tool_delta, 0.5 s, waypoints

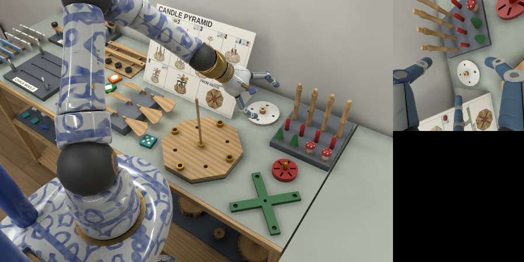R 133 720 820, 64 74 19, -76 65 1, 111, tips 0 -64 147, 55 32 147, -55 32 147. Base. Camera 879, -6 72 69, 100 8 0

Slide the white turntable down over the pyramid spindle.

R468518602500497498501t500500500i500500500m500500500 B500500500
